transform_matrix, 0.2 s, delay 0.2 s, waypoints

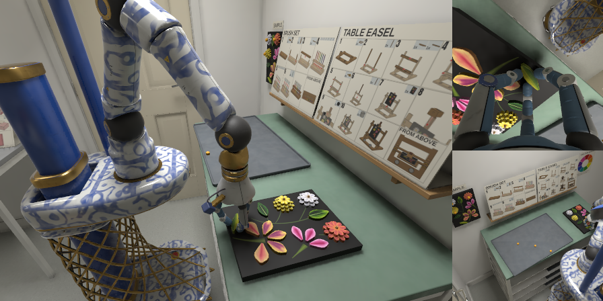R 341 -284 36, 0 0 -100, -12 99 0, 22, tips 0 -18 146, 18 10 147, -15 9 146. Base. Camera 260 -673 470, 14 86 -49, 98 -20 -6
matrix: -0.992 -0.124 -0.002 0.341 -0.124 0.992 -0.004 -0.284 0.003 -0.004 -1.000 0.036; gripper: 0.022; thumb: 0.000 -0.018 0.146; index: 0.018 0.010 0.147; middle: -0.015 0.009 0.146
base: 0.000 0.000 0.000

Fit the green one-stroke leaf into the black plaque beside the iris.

matrix: -0.992 -0.124 0.002 0.341 -0.124 0.992 -0.016 -0.284 0.000 -0.016 -1.000 0.036; gripper: 0.020; thumb: 0.000 -0.017 0.147; index: 0.018 0.010 0.148; middle: -0.014 0.009 0.146
